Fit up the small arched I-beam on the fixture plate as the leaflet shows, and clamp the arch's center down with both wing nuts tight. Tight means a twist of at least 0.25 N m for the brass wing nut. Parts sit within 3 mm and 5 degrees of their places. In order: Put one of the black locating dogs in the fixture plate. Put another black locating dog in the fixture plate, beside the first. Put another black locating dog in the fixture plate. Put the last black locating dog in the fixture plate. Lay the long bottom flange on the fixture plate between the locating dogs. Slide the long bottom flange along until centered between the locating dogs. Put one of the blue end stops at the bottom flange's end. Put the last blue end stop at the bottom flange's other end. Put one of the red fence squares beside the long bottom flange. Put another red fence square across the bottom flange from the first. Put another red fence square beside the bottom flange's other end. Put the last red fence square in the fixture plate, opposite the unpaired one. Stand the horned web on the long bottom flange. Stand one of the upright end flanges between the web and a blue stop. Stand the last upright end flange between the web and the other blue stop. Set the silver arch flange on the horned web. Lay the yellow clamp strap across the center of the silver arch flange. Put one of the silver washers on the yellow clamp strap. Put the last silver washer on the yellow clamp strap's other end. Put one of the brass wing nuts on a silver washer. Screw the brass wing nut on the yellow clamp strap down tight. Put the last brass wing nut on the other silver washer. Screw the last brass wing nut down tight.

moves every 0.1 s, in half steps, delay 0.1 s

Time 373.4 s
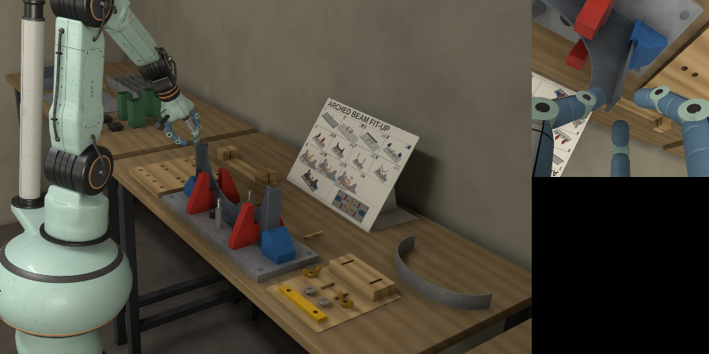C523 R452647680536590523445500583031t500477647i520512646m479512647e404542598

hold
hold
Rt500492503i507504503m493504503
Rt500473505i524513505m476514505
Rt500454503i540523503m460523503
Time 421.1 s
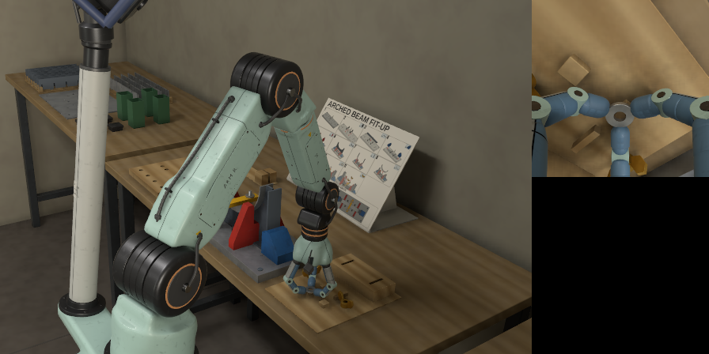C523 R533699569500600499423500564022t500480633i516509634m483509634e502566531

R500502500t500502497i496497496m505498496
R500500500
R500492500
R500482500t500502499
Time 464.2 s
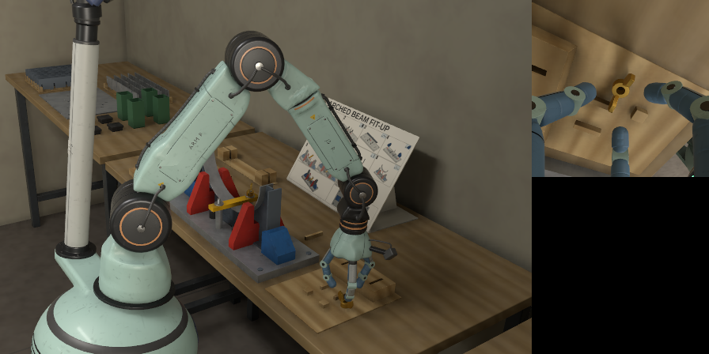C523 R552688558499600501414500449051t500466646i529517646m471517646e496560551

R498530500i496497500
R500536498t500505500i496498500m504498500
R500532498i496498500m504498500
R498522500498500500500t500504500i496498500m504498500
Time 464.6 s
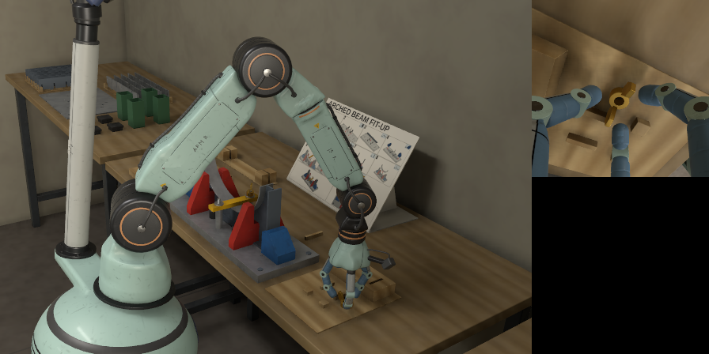C523 R551695558499600500414499449039t500473646i524514647m476514646e500563552

R498512500t500504500i496498500m504498500
Rt500504500i496498500m504498500
Rt500504500i496498500m504498500
Rt500504500i496498500m504498500
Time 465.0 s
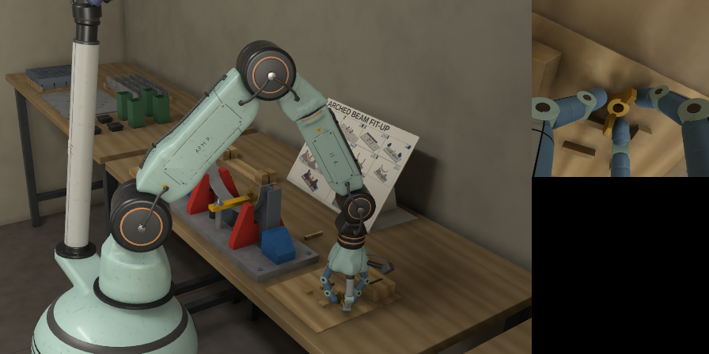C523 R551697558499600499414498449029t500478646i519511647m480512646e501564552

Rt500504500i496497500m504498500
Rt500504500i496497500m504497500
Rt500505500i496497500m504497500
Rt500501500i498499500m504497500
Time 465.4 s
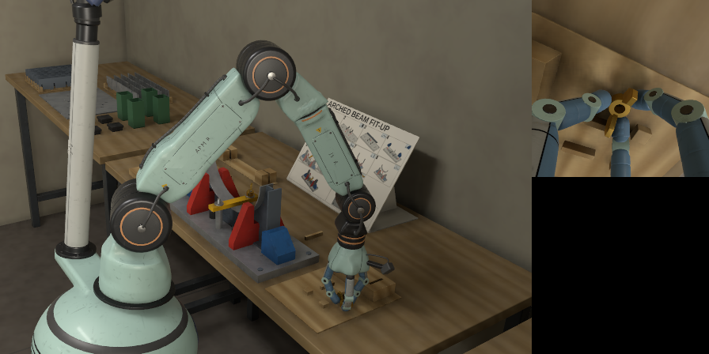C523 R551697558499600499414498449020t500482647i515509647m485509647e501564552

R500498500t500499500i500500499m504497500
R500492500t500502499i498499499m501499499
R500484500t500508497i492495496m506496496
R500474500t500513495i486491493m512493493
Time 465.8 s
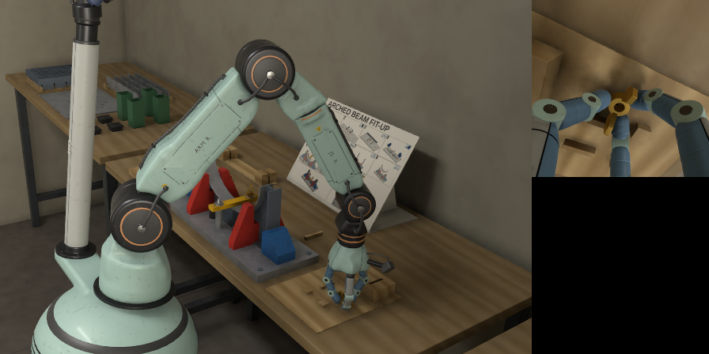C523 R551696558499600499414498449018t500481647i515509647m486508647e501564552

R500470500t500515493i483489490m516491490
R500472500m515491491
R500478500
Rm514492492
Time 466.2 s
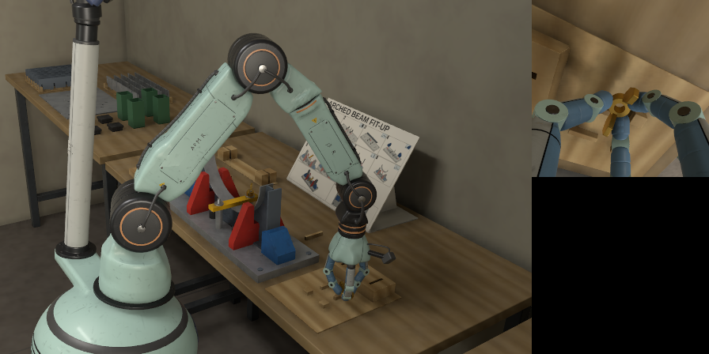C523 R551690558499600499414498449015t500483647i513509646m488507646e497561551

Ri485488491
R500500500
hold
hold
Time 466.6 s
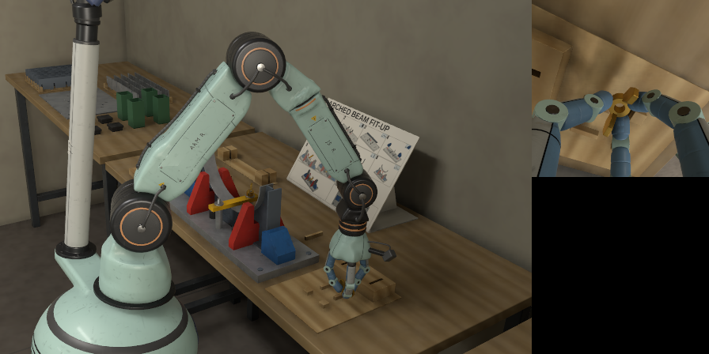C523 R551689558499600499414498449015t500483647i513508646m488507646e496560551

R498498502500490500500
R495496507500476500500
R490494510500458498500
R486494513500442498500
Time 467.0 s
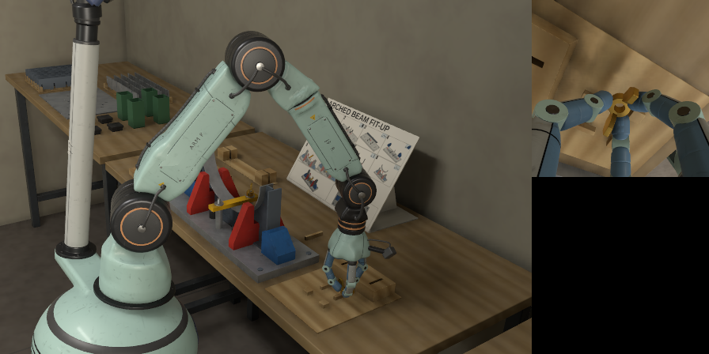C523 R550689559499600499422498438015t500483647i513508646m488507646e496560551

R484492515500432500500i485487490m513492492
R482492515500424500500
R480492516500418498500
R479492516500420498500
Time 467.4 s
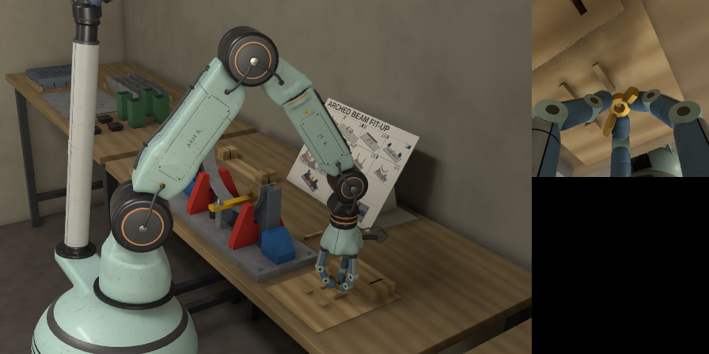C523 R547687562500600499465499407015t500483647i513508646m488507645e493558552

R477492516500420500500
R479492516500420500500
R476492514500420500500
R474494515502418500500
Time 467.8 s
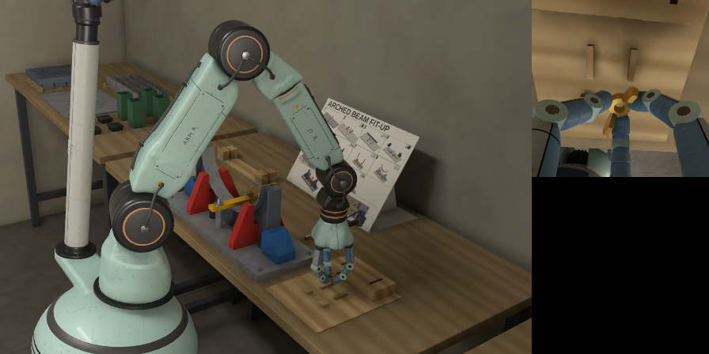C523 R542685566502600499525499403015t500483647i513508646m488507645e488556553

R474494515502418500500i486486490m512492493
R474492513500420500500
R472492513500418500500
R472492515500418500500
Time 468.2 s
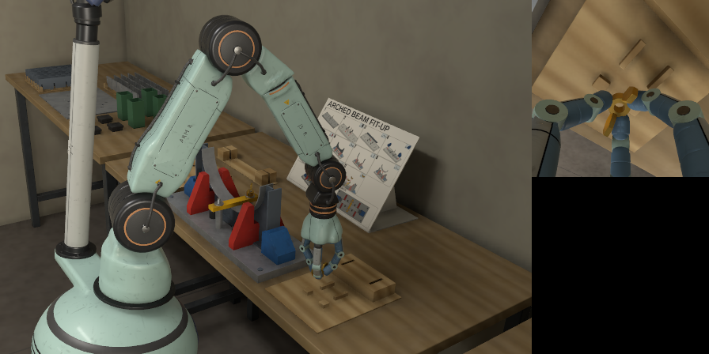C523 R536684569502600502576500435015t500483647i514507646m488507645e484553553

R470494516500418500500
R470492516500418502500
R468492514500418502500
R468492514500418502500
